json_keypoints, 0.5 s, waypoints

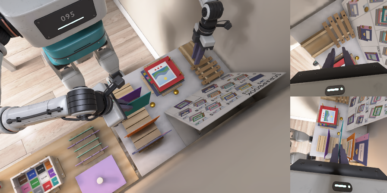R 491 12 215, 3 42 -90, 100 -6 0, 5. L 439 439 87, 20 -10 -98, 88 -42 22, 31. Base. Camera 664 -62 859, -25 22 -94, 57 82 4
{"right": {"points": [488.0, -39.0, 323.8, 478.7, 12.7, 215.2, 503.6, 11.2, 215.2]}, "left": {"points": [415.2, 450.1, 203.9, 461.2, 428.0, 92.4, 416.8, 449.4, 81.2]}, "base": [0.0, 0.0, 0.000]}

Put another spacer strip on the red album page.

{"right": {"points": [488.0, -39.2, 398.7, 480.8, 12.3, 290.1, 500.8, 11.2, 290.0]}, "left": {"points": [419.4, 496.1, 169.8, 477.6, 492.1, 62.1, 431.4, 495.4, 47.9]}, "base": [-0.3, 0.0, 0.000]}
